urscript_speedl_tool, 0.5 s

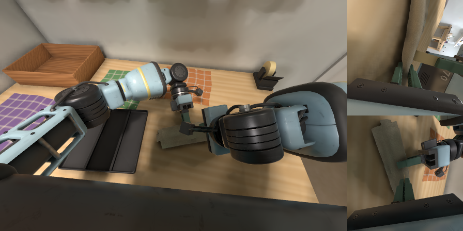R 97 347 197, -11 84 54, -17 -55 82, 2. L 53 410 225, 21 55 -81, 14 -83 -53, 15. Base. Head 5 55. Camera 433, 0 82 57, 100 0 0

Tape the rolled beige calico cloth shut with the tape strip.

speedl(in_tool([-0.001, -0.019, 0.010, 0.04, -0.01, 0.00]), a=5) # right
rq_move(255) # right
speedl(in_tool([0.000, 0.000, 0.000, 0.00, 0.00, 0.00]), a=5) # left
rq_move(229) # left
set_base([0.000, 0.000, 0.000])
set_head([0.00, 0.00])
